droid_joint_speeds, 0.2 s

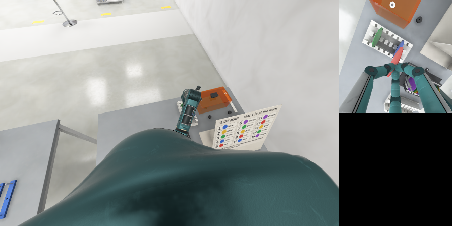R joints 37 15 103 16 -80 146, 449 -261 1025, 0 -15 -99, -100 5 -1, 0, tips 0 -10 152, 6 4 151, -6 4 152. Torso joints 845. Base. Camera 92 -18 1719, 44 -13 -89, -28 -96 0

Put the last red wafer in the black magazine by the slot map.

[0.35, -0.63, 0.97, 0.33, -0.48, -0.07, 1.00, 0.000, 0.000, 0.000, 0.000, 0.000, 0.000, 0.000, 0.000, 0.000, 0.000, 0.000, 0.000, 0.00]
